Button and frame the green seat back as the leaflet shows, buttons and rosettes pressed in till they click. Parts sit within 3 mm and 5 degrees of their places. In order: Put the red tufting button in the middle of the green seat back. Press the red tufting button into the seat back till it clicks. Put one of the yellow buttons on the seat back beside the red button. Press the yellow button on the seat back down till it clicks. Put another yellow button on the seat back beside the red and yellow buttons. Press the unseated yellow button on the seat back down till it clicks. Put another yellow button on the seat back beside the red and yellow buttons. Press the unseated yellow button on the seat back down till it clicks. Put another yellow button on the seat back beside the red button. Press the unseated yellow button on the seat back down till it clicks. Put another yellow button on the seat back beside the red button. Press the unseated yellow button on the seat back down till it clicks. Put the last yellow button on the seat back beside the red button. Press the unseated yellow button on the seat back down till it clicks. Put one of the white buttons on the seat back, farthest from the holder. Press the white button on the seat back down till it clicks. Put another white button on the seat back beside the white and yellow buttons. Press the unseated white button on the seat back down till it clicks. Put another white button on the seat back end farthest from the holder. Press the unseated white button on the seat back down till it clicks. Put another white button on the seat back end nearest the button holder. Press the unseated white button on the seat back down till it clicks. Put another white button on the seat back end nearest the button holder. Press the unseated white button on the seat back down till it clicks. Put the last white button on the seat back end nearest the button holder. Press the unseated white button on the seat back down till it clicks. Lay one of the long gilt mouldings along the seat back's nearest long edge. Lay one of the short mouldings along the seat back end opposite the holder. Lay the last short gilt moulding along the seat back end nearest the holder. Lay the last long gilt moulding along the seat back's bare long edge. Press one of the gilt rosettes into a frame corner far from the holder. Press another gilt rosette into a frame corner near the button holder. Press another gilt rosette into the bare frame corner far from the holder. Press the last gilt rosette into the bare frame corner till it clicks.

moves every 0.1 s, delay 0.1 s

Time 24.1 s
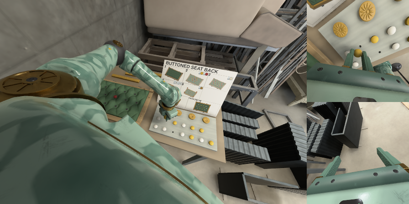C554 R601706155571567522509521403110e540600149 L517636323500600500548500412024e457550350 E543554

L454487522
L448496524
L448499524
L448500524
L448500524
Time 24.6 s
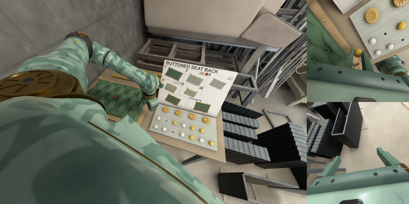C554 R601706155571567522509521403110e541600149 L493633334501600499548499412024e432545347 E543554

L448500524
L449500524
L449500524
L449500524
L450500524
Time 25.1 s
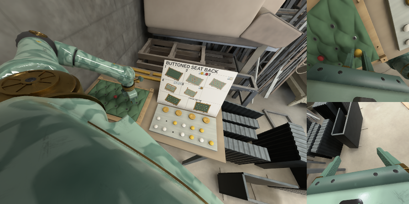C554 R601706155571567522509521403110e541600149 L465633348500600499548499412024e407539333 E543554

L449499524e477494476
L448499524e481496477
L449500523e485497481
L449500523500500501500e488497486
L449500524e491498489
